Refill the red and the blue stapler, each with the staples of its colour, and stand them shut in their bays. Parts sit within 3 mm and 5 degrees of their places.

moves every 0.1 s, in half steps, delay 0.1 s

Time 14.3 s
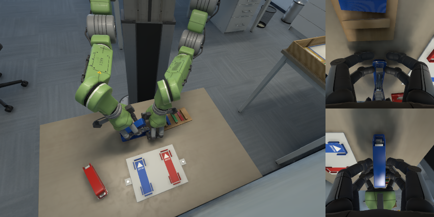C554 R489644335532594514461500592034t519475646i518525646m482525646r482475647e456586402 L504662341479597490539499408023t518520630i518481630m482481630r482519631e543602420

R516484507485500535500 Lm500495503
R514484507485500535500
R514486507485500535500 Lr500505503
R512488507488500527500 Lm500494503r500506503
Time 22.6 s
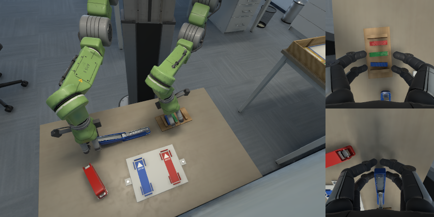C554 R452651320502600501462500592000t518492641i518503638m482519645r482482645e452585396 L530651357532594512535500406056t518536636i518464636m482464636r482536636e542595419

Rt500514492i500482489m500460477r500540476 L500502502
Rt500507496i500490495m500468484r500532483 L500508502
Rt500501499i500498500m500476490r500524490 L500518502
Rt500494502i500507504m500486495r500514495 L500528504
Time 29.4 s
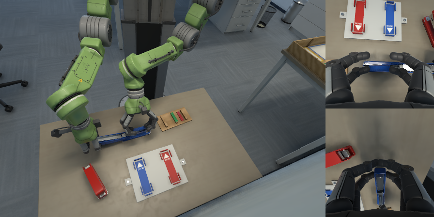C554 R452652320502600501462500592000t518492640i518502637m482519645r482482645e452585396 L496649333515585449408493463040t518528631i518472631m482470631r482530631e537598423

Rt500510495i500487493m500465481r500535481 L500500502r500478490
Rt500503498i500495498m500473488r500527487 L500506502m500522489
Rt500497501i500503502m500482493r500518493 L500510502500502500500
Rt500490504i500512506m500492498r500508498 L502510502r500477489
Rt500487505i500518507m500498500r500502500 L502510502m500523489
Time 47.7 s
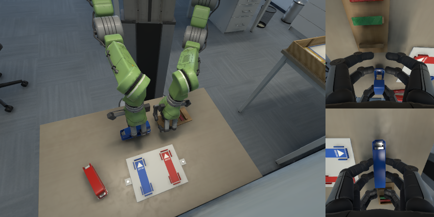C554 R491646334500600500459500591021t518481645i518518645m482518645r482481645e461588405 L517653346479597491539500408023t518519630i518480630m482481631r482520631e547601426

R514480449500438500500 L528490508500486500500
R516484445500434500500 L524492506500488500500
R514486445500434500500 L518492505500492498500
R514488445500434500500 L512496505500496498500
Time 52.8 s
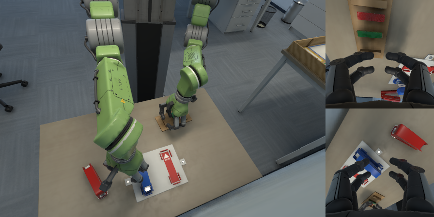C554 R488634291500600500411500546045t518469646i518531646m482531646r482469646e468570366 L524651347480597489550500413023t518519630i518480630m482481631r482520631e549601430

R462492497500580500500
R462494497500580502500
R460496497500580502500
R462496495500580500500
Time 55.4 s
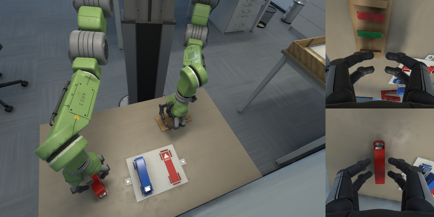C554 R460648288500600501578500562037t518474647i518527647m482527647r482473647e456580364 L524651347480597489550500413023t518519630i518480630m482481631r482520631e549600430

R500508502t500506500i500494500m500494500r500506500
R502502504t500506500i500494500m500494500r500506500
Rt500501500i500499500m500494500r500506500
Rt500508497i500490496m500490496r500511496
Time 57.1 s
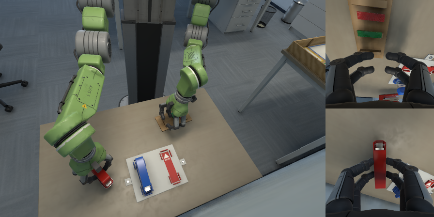C554 R464643295500600499562500579021t518482646i518519646m482519646r482482646e457583373 L524651347480597489550500413023t518519630i518480630m482481631r482520631e549600430

R541478567502432500500
R543484567500430500500
R543490567500430500500
R547496568502430500500 L496500500
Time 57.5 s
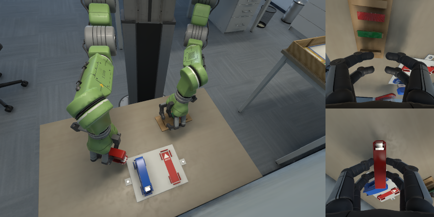C554 R472639309500600499518501598021t518482646i518519646m482519646r482482646e459586385 L524651347480597489550500413023t518519630i518480630m482481631r482520631e549600430

R549502566502432500500 L492502497
R552512560500434500500e507500545 L486506493e498502494
R554520554500440500500 L481510491e495500488
R555530548502458500500 L479510488
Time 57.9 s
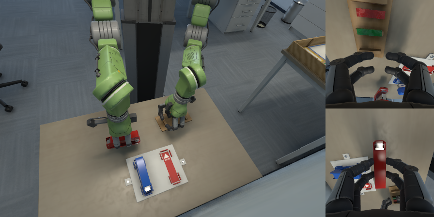C554 R482639322500600499469501595021t518482646i518519646m482519646r482482646e461587396 L523652346480597489550500413023t518519630i518480630m482481631r482520631e548601429

R553538540502478500500 L479510490
R544542527500492500500 L479512488
R533538516 L479512490
R517526509 L482508493
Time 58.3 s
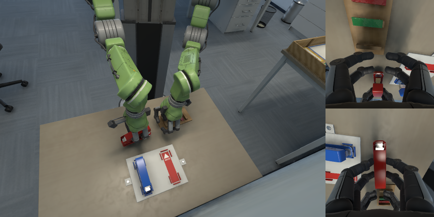C554 R493647329499600500450500587021t518482646i518519646m482519646r482482646e462589400 L518655344480597489550500413023t518519630i518480630m482481631r482520631e547601426

R506514504 L488506495
L494502498
hold
hold
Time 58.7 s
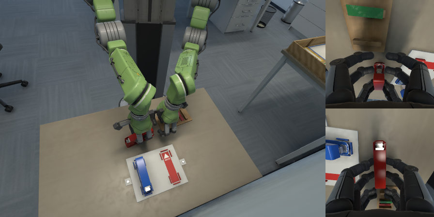C554 R495651330500600500450500587021t518482646i518519646m482519646r482482646e463591401 L516656342480597489550500413023t518519630i518480630m482481631r482520631e547601424

R500498502
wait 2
L492504497
L484510493
L475518488
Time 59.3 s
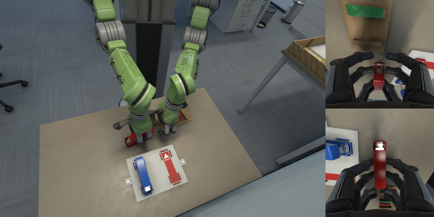C554 R495651330500600500450500587021t518482646i518519646m482519646r482482646e463591401 L515656342480597489550500413023t518519630i518480630m482481631r482520631e546601424

L469520484
L471520486
R500498502500500498500 L479518490
R498494502502500494500 L490514497498502500500
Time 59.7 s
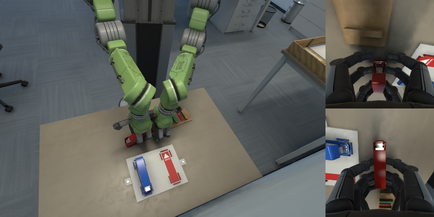C554 R495651330500600500450500587021t518482646i518519646m482519646r482482646e463591401 L510661339481597489550500413023t518519630i518480630m482481631r482520631e544601420

R496492500507500490500 L498510502
R494488498509500483500
R492484497512498477500
R490484495514498473500
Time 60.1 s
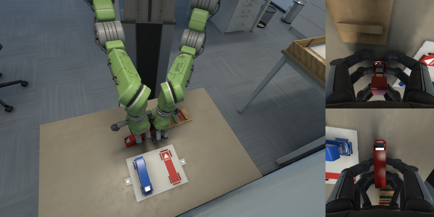C554 R495650330506600504450500587021t518482646i518519646m482519646r482482646e462590400 L508662338480597488549500413023t518519630i518480630m482481630r482519630e544601419

R490486497516500473500
R490488497514500475500 Lm500499501
R490488495514500475500
R490490495514500475500 Lm500499502r500501502
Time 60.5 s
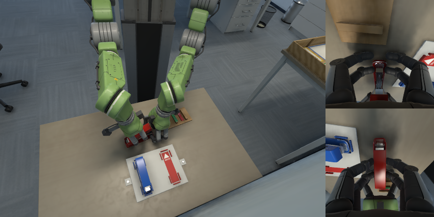C554 R493648329525596514450501587021t519482646i518519646m482519646r482482646e459589396 L508662338480597488549500413023t518519630i518480630m482481630r482519630e544601419

R490490495514500477500t500525488i500463481m500464481r500536481
R492492497509500483500t500509497i500486496m500486496r500513496 Lr500502502
R496494500507500488500t500499500i500500501m500500501r500500501 Lr500502502
R498496502502500494500t500499500i500501500m500501500r500499500 Lm500498502
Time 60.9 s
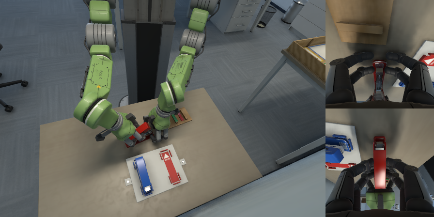C554 R492646328540589522450500587021t519482646i518519646m482519646r482481646e457588391 L508662338480597488549500413023t518519630i518480630m482481630r482519630e544601419

Rt500499499i500501499m500501499r500499499
R504496504495500508500t500499499i500502499m500502499r500499499
R508492507491500515500t500495499i500505499m500505499r500495499 Lr500502502
R511488509486500525500t500494500i500505500m500505500r500494499 Lm500498503r500502503
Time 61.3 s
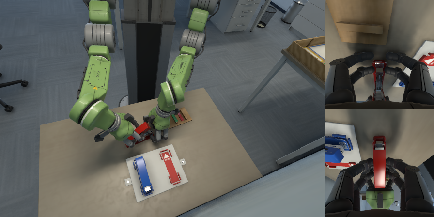C554 R492645329540589523450500587027t519479646i518522646m482521646r482478647e457588391 L508662338480597488549500413023t518519630i518480630m482481630r482519630e544601419

R515486511484500531500r500496500 Lm500497503
R515484509482500533500t500498501 Lr500503503
R515486509482500533500
R515486511482500533500
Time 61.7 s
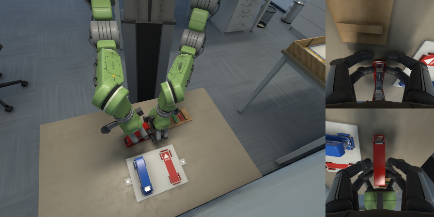C554 R494643330522597512450500587037t519473646i518526646m482526646r482473646e460588396 L508662338480597488549499413023t518519630i518480630m482481631r482519631e544601419

R515486511482500533500
R511488509484500527500
R508492507489500519500 Lr500504502
R504496504 Lm500496502
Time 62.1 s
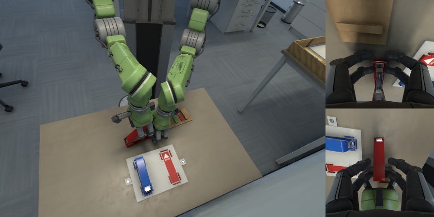C554 R496640331500600500450500587037t519473647i518526646m482526646r482474646e463587401 L508662338480597488549499413023t518519630i518480630m482481631r482519631e544601419

R502498502
hold
hold
hold
hold
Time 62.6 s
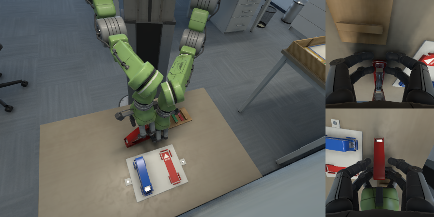C554 R496640332496600498450500587037t519473647i518526646m482526646r482474646e464587401 L508662338480597488549500413023t518519630i518480630m482481630r482519630e544601419

Lr500505502
R498500500
Lm500495503
hold
R502500502
Rt500503500i500498500m500498500r500502500
R498498500500502500500t500508500i500492500m500492500r500508500
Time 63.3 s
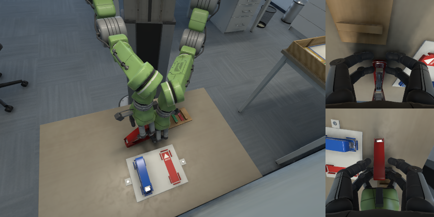C554 R496640332496600498450500587037t519473647i518526646m482526646r482474646e464587401 L508662338480597488549500413023t518519630i518480630m482481630r482520630e544601419

R496498498500502498500t500512500i500489500m500489500r500512500
Rt500512500i500489500m500489500r500512500
R498498500502500498500t500502499i500497499m500497499r500504499 Lm500495503
Rt500508495i500485493m500482492r500519492
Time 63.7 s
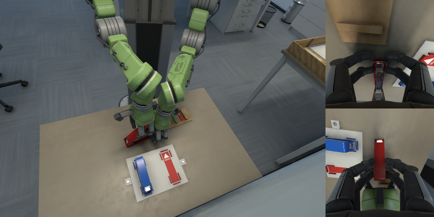C554 R496640331497600498451500587016t519485647i518517646m482520647r482480648e464587401 L508662338480597488549500413023t518519630i518480630m482481630r482520630e544601419

Rt500518489i500472483m500467481r500534481 Lr500503502
R500500502t500525485i500465476m500458473r500543472
R500498502i500474482m500458472r500543471 Lm500495503
R496494500500500496500t500512493i500484491m500464480r500536479
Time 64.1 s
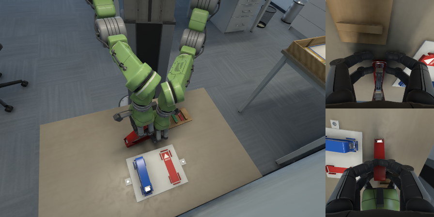C554 R496640331497600499451500587000t519493641i518503639m482518646r482481646e464587400 L508662338480597488549500413023t518519630i518480630m482481630r482520630e544601419

R492488497502500494500t500505497i500493497m500473487r500528487 Lr500502502
R484480493504500494500t500498500i500501501m500482492r500519492
R479476488502500494500t500491503i500510504m500491497r500509497 Lr500502503
R473472486t500487504i500517506m500498499r500502499 Lm500495503
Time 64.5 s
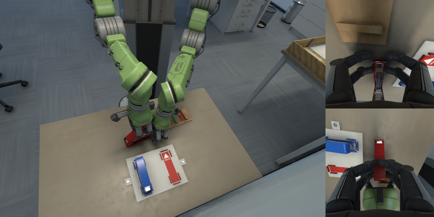C554 R494638330500600500451500587000t519492642i518504640m482519646r482481646e463586400 L508662338480597488549500413023t518519630i518480630m482480630r482520631e544601419

R469472484t500495502i500508503m500490497r500510497
R463476481t500513494i500484492m500472487r500528487
R461480479t500528485i500464477m500457474r500543473
R459484479t500524486i500467478m500457472r500544472 Lr500502502
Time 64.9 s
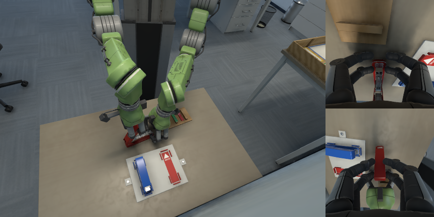C554 R488633327502600500451501587009t519486643i518511643m482519646r482481646e461584398 L508662338480597488549499413023t518519630i518480630m482480631r482520631e544601419

R458488477t500514492i500480488m500460476r500540476
R456494477t500507496i500489494m500468483r500533483
R456498475t500501499i500498499m500476489r500524489
R456504477t500494502i500507503m500486495r500515495
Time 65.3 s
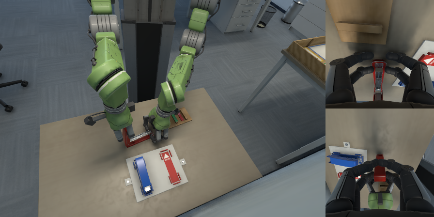C554 R479631322502600501451500587000t519493641i518503639m482518646r482481646e459582395 L508662338480597488549499413023t518519630i518480630m482480631r482519631e544601419

R458508477500500502500t500488504i500516506m500496499r500505499 Lm500496502
R459514479t500488504i500517506m500498499r500502499 Lr500503501
R461520479t500503499i500496498m500480492r500519492 Lm500497502
R463526481t500521489i500472484m500464480r500536480
